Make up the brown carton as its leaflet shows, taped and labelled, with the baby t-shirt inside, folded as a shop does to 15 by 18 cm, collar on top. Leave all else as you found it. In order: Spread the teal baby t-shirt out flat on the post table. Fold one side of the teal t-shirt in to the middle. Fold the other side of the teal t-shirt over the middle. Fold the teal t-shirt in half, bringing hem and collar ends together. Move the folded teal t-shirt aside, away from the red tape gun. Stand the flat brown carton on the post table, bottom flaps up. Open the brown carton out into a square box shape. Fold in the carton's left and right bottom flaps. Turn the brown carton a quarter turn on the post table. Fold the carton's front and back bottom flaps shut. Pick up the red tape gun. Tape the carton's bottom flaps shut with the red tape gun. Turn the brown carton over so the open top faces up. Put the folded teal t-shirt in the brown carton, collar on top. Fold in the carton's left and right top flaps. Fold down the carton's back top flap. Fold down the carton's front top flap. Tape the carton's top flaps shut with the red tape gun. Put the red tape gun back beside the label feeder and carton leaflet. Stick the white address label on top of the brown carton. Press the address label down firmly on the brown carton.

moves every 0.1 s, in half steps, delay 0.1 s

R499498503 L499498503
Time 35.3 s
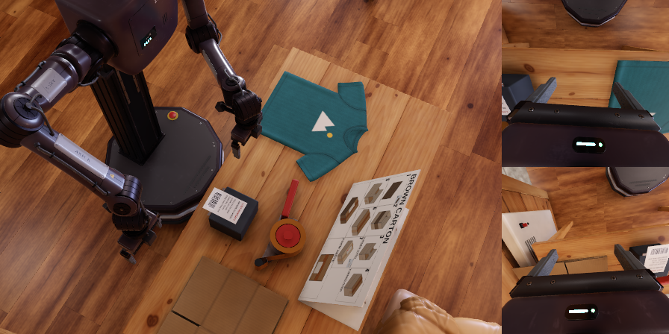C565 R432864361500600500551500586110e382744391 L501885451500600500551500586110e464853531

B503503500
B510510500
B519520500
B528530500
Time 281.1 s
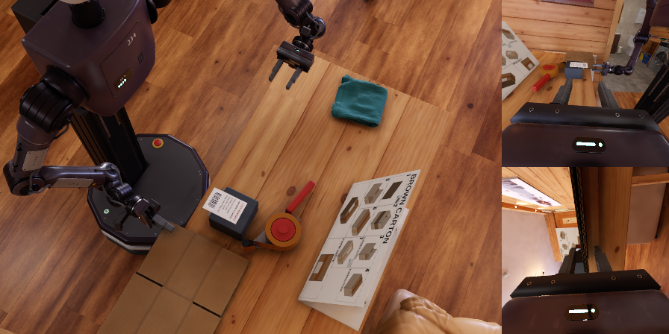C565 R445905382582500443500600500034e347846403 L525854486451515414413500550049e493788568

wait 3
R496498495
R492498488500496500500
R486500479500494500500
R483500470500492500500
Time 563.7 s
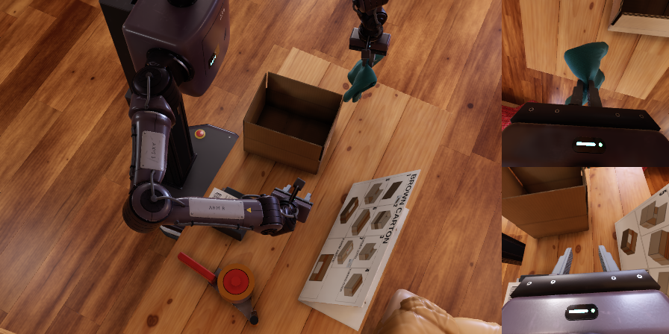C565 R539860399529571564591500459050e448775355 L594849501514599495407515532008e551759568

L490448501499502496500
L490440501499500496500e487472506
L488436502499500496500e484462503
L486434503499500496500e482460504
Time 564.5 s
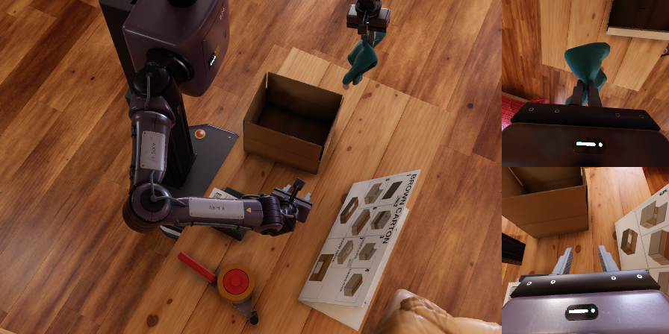C565 R539860399529571565591500459050e448775355 L589821501520598492408521533008e542744573

L484444501499500496500e478466499
L485450499499500496500e483474500
L483456500499500496500e483476500
L483466500499500496500e485478499
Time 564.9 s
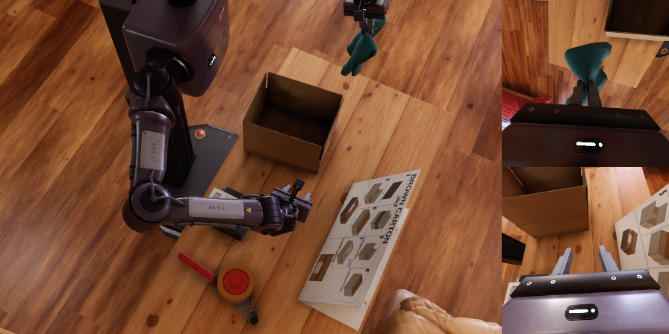C565 R539860398529571564591500459050e448775355 L586809501523597491409525533008e537738574

L483476500e487480498
L482486496
L478492493
L476494485501500502500
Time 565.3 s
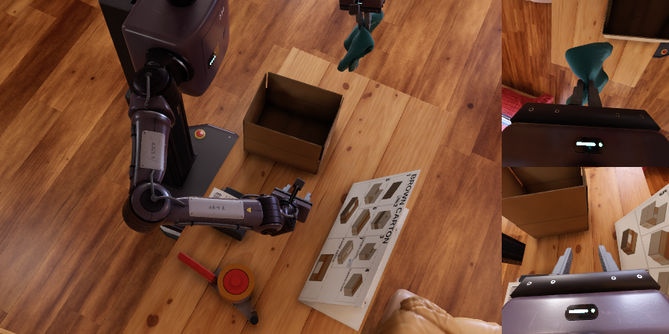C565 R539860399529571564591500459050e448775355 L582805500524597491409526533008e534735574

L470494481
L465494474501500502500
L462494469e495476474
L458494466501500502500e489466470
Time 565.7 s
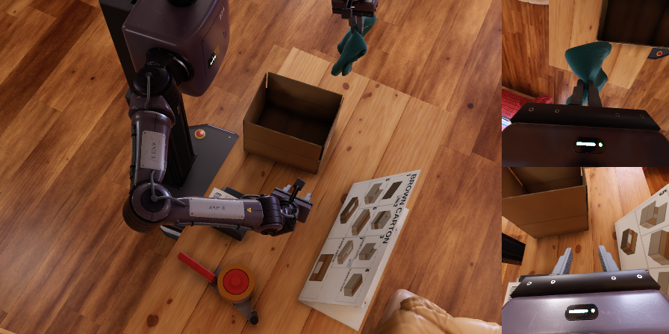C565 R539860399529571564591500459050e448775355 L576804495523597491409524533008e534731570

L456494465e495472468
L456494460e503482467
L456496458499500503500e505486465
L456496458
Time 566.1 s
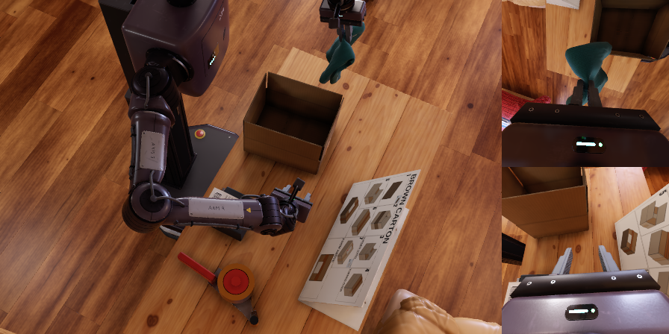C565 R539860398529571564591500459050e448775355 L567803486522597492409524533008e533726563

L454496459501502502500
L455496461
L456496460
L459496461499500503500
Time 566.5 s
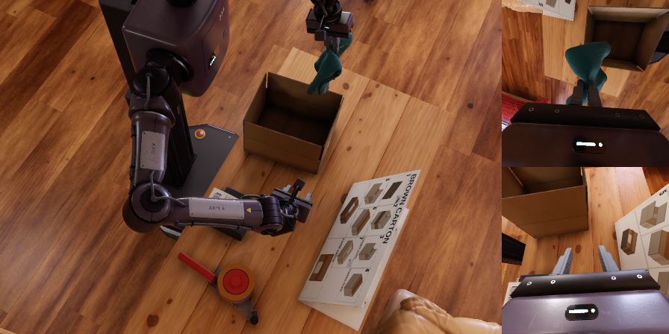C565 R539860398529571565591500459050e448775355 L557802476521597492409522534008e534723554

L462498464
L468498469
L471496472
L473496478
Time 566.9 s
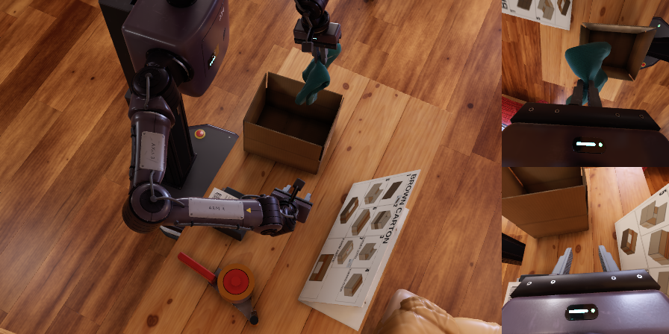C565 R539860398529571564591500459050e448775355 L550802468520598492408522534008e534721547

L477498483
L485498488e495492480
L492498494
L496498499
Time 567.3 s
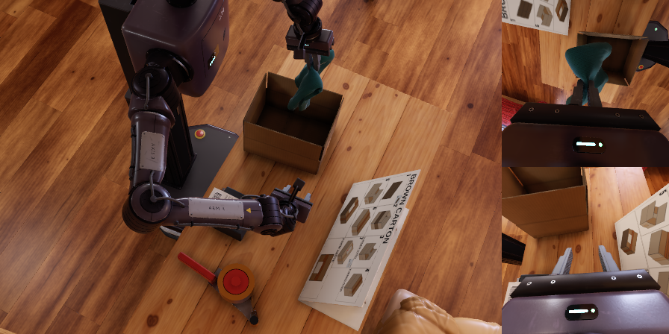C565 R539860398529571565591500459050e448775355 L546802464520598492408522534008e533720544

hold
hold
hold
hold
